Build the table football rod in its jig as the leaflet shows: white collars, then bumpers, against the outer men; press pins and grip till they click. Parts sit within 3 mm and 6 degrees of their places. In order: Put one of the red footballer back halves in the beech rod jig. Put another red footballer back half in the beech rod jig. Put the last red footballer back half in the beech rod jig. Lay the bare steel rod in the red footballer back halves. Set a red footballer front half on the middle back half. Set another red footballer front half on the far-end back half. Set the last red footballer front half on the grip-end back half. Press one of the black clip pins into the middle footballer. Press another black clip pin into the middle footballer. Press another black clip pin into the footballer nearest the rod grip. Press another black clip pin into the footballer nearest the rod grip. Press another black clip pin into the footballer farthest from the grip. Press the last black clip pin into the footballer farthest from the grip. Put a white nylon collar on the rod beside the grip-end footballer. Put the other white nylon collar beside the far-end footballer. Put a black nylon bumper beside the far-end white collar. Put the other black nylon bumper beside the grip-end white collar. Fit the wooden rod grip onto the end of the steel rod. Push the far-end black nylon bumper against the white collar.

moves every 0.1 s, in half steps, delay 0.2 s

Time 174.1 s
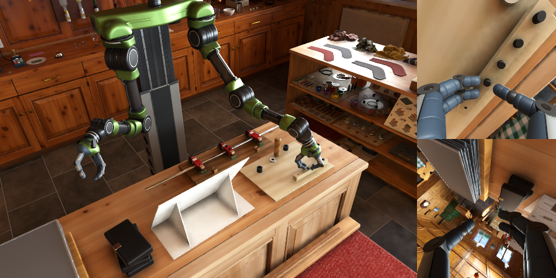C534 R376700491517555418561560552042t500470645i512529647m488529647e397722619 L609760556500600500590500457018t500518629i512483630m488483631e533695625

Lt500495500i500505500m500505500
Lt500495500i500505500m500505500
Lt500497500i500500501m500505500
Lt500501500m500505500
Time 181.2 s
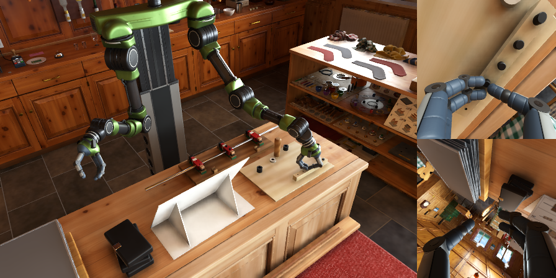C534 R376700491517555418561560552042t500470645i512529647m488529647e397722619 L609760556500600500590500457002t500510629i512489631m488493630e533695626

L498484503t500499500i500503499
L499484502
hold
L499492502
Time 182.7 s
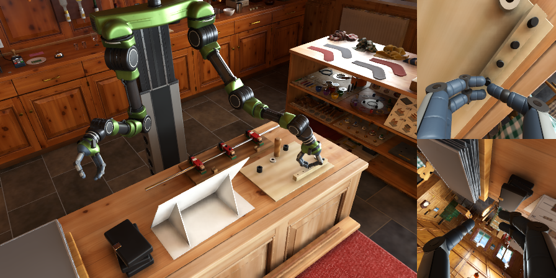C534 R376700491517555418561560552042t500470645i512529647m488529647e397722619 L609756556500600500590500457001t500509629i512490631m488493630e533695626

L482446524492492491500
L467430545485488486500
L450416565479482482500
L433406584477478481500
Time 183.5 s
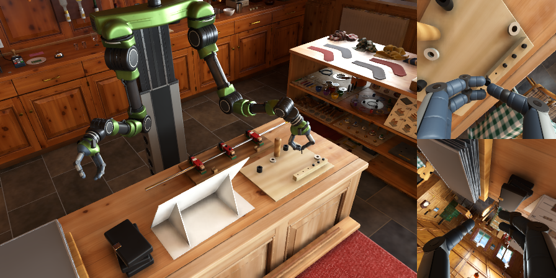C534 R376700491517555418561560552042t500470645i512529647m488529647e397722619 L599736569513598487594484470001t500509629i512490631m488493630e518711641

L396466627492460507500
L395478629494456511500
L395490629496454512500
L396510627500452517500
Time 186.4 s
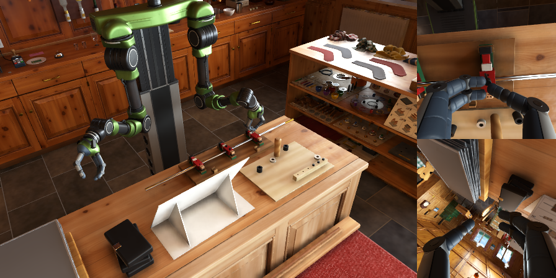C534 R376700491517555418561560552042t500470645i512529647m488529647e397722619 L551747626496600504591502542001t500510630i512490630m488493630e484723677

L500502503
L500504503t500498498
L499506504
L498508503
hold
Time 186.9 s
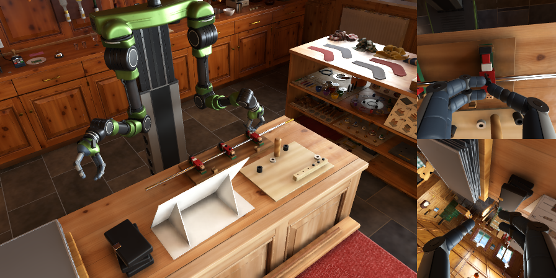C534 R376700491517555418561560552042t500470645i512529647m488529647e397722619 L551747626496600504591502542001t500510630i512490630m488493630e484723677

hold
hold
L500500503
hold
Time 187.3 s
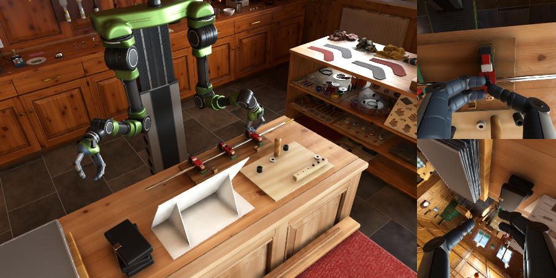C534 R376700491517555418561560552042t500470645i512529647m488529647e397722619 L551748626496600504591502542001t500509629i512490630m488493630e483722677

L500498503
hold
L499496502
hold
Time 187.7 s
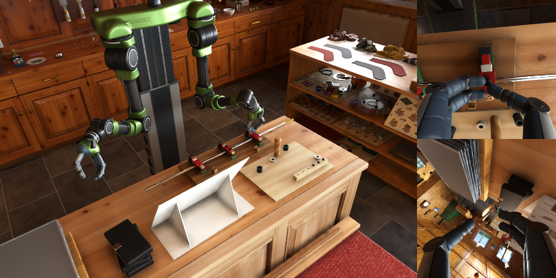C534 R376700491517555418561560552042t500470645i512529647m488529647e397722619 L551748626496600504591502542001t500509629i512490631m488493630e484722677

L499492502
L499488502
L499484502
L499482502
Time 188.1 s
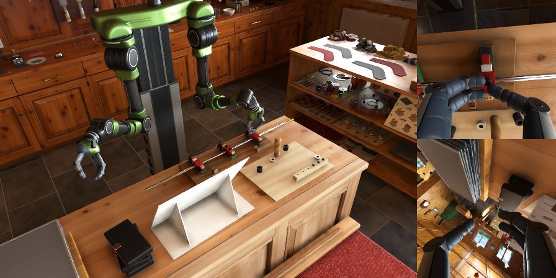C534 R376700491517555418561560552042t500470645i512529647m488529647e397722619 L551748626496600504591502542001t500509629i512490631m488493630e484723677

L499482502
L499486502
hold
hold
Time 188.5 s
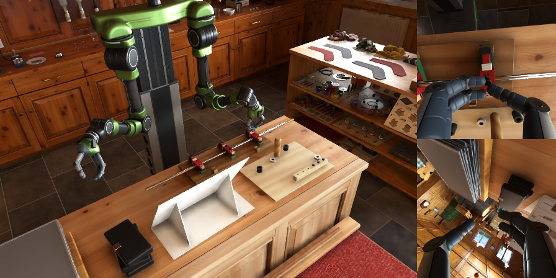C534 R376700491517555418561560552042t500470645i512529647m488529647e397722619 L551745626496600504591502542001t500509629i512490631m488493630e484723676

hold
L500498503
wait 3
L498506503479500477500
L495510504462500457500
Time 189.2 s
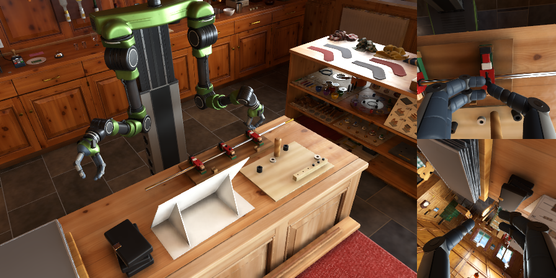C534 R376700491517555418561560552042t500470645i512529647m488529647e397722619 L551744626496600504591502542001t500509629i512490631m488493630e485723676

L494512505462500457500
L494508505
L497506500
hold
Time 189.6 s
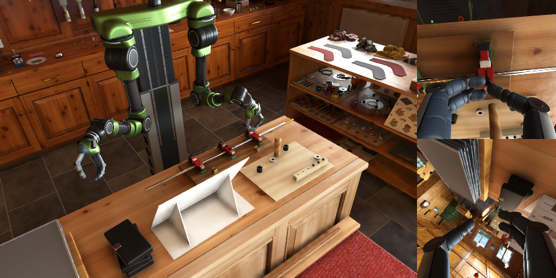C534 R376700491517555418561560552042t500470645i512529647m488529647e397722619 L551746626512599490590493542001t500509629i512490631m488493630e476721687

hold
hold
hold
hold
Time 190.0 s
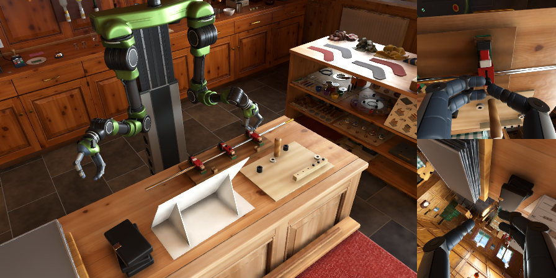C534 R376700491517555418561560552042t500470645i512529647m488529647e397722619 L551746626517597485590490542001t500509629i512490631m488493630e473720690

L499502504
L499504504
L499508504
L499508502
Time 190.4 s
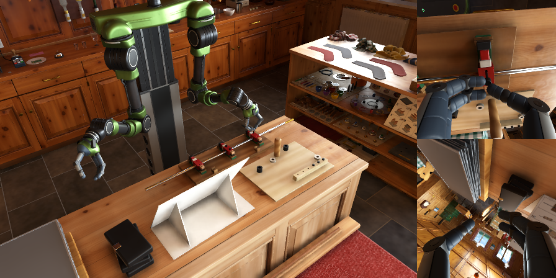C534 R376700491517555418561560552042t500470645i512529647m488529647e397722619 L551746626517597485590490542001t500509629i512490631m488493630e473720690

hold
hold
hold
hold
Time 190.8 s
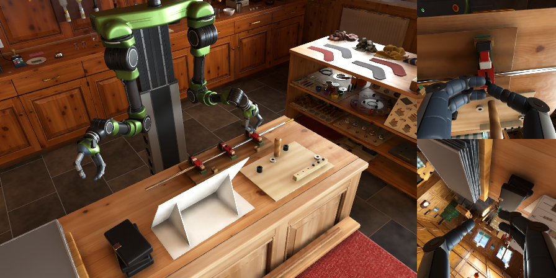C534 R376700491517555418561560552042t500470645i512529647m488529647e397722619 L551748626517597486590491543001t500509629i512490631m488493630e473720691

L500508503
L500514503
L500520503
L499520502
L499518502
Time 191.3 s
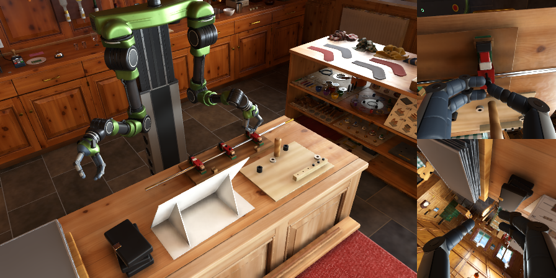C534 R376700491517555418561560552042t500470645i512529647m488529647e397722619 L551749626517597486590490542001t500509629i512490631m488493630e473720691

L499516502t500499500
Li500501500
Lt500501500i500499500m500499500
Lt500503500i500498500m500497500
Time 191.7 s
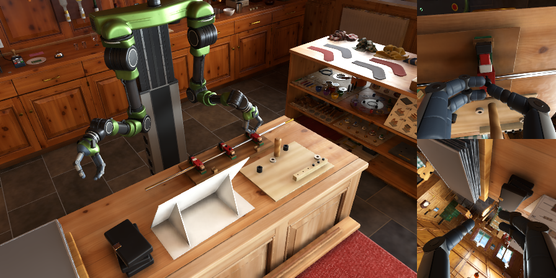C534 R376700491517555418561560552042t500470645i512529647m488529647e397722619 L551751626517597485590490543001t500509628i512490631m488493630e472720691

L499504502t500504501i500497500m500496500
Lt500504501i500496500m500496500
Lt500504501i500498500
hold
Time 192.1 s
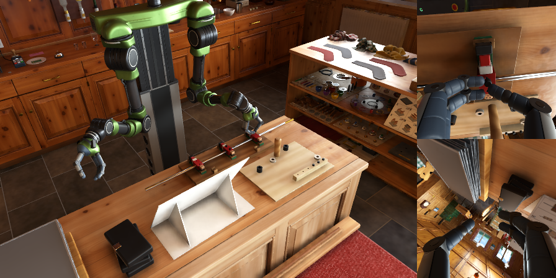C534 R376700491517555418561560552042t500470645i512529647m488529647e397722619 L551752626517597486590490542005t500511628i512488631m488491630e472720691

L502500501502500504500
L503490502516500519500
L505482504529500534500t500502501i500504500m500504501
L504482501528500533500t500501501i500505500
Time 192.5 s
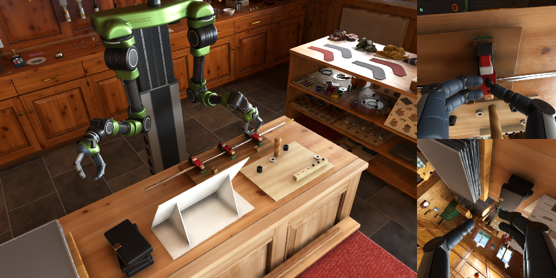C534 R376700491517555418561560552042t500470645i512529647m488529647e397722619 L551752626517598486590491542011t500515629i512486631m488488630e472720691

Li500505500m500505500
Li500505500m500506500
L498496503i500505500
Lt500499499i500501499m500500499
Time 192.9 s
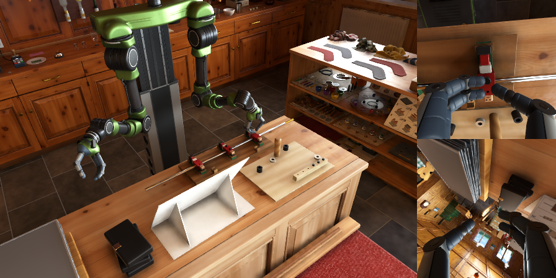C534 R376700491517555418561560552042t500470645i512529647m488529647e397722619 L551750626501600499591499542008t500516630i512490631m488492631e480722681

Lt500496499i500501499m500501499
Lt500496500i500502500
Lt500495500
Lt500496500
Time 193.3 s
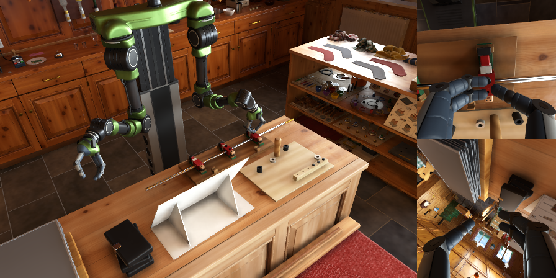C534 R376700492517555418561560552042t500470645i512529647m488529647e397722619 L551750627500600500591500542004t500515629i512493630m488495630e481722680

Lt500495500
L500506503t500495500i500501500
L500514503t500500499
L499520502t500499499i500502499m500502500
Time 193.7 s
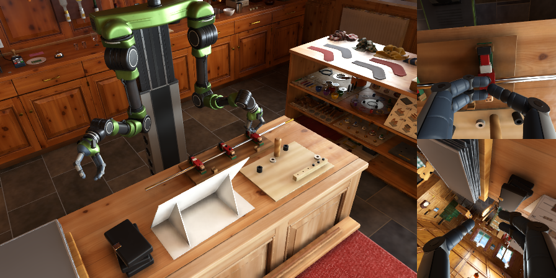C534 R376700491517555418561560552042t500470645i512529647m488529647e397722619 L551750627500600500591500542000t500509629i512495631m488496630e481722680

L499524502
L498532503
L498540503
L498542503
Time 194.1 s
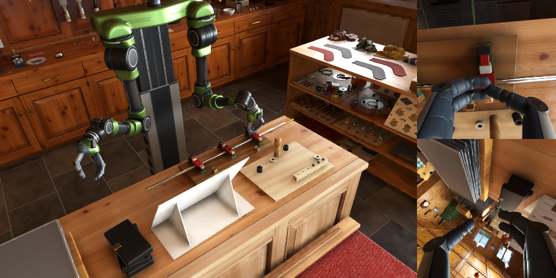C534 R376700491517555418561560552042t500470645i512529647m488529647e397722619 L551751626501600500591500542000t500507627i512497629m488497630e481722680

L500536503
L499532502
hold
hold
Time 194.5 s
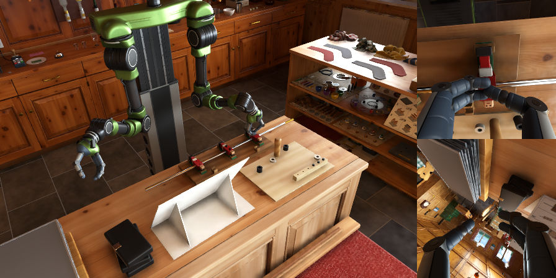C534 R375700492517555418561560552042t500470645i512529647m488529647e397722619 L551754627501600500591499542000t500505625i512497627m488497630e480722681

hold
L500512503
L499492502
L500480503t500505505i500496504m500497500
L499470502t500510504i500490503m500490500
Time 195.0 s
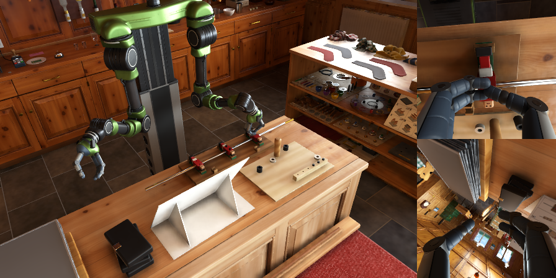C534 R375700492517555418561560552042t500470645i512529647m488529647e397722619 L551754627501600500591500542000t500505625i512497627m488497630e480722681

L500466503t500512502i500486501m500486500
L498468503t500510501m500488500
L498476503
L499484502
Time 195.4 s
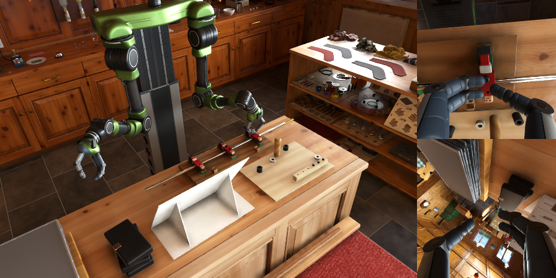C534 R376700491517555418561560552042t500470645i512529647m488529647e397722618 L551750626500600500591500542012t500515629i512487630m488487630e481722680

hold
hold
hold
hold
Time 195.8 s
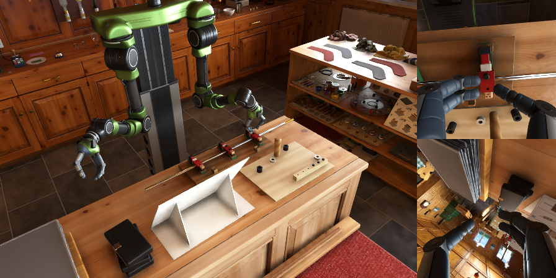C534 R376700491517555418561560552042t500470645i512529647m488529647e397722619 L551747627500600500591500542020t500519630i512482630m488482630e482722679

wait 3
L506490495500504500500
L514482485497510498500
L529466464492518497500
L545452446488528493500
